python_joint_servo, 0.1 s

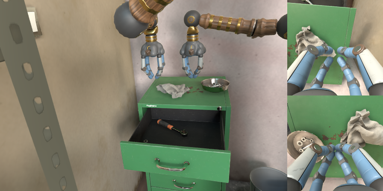R joints 18 45 -62 81 40 -103 40, 715 -33 948, -1 0 -100, 100 10 -1, 5, tips 0 -12 179, 14 0 179, 0 13 179, -13 0 179. L joints 26 61 -76 67 58 -90 -43, 808 153 963, -1 0 -100, -16 99 0, 24, tips 0 22 179, 22 0 179, 0 -22 179, -22 0 179. Torso joints 502. Camera -195 620 1297, 86 -34 -38, -40 -91 -10
right.servo_j([0.311, 0.782, -1.083, 1.415, 0.690, -1.792, 0.696])
right.gripper.move(0.005)
right.move_thumb(0.000, -0.012, 0.179)
right.move_index(0.014, 0.000, 0.179)
right.move_middle(0.000, 0.013, 0.179)
right.move_ring(-0.013, 0.000, 0.179)
left.servo_j([0.446, 1.068, -1.334, 1.163, 1.020, -1.570, -0.759])
left.gripper.move(0.024)
left.move_thumb(0.000, 0.022, 0.179)
left.move_index(0.022, 0.000, 0.179)
left.move_middle(0.000, -0.022, 0.179)
left.move_ring(-0.022, 0.000, 0.179)
torso.move(0.502)

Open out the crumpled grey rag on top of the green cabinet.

right.servo_j([0.285, 0.775, -1.082, 1.353, 0.675, -1.737, 0.678])
right.gripper.move(0.000)
right.move_thumb(0.000, -0.007, 0.179)
right.move_index(0.009, 0.000, 0.179)
right.move_middle(0.000, 0.007, 0.179)
right.move_ring(-0.008, 0.000, 0.179)
left.servo_j([0.390, 1.053, -1.334, 1.094, 1.003, -1.522, -0.786])
left.gripper.move(0.009)
left.move_thumb(0.000, 0.018, 0.179)
left.move_index(0.018, 0.000, 0.179)
left.move_middle(0.000, -0.018, 0.179)
left.move_ring(-0.018, 0.000, 0.179)
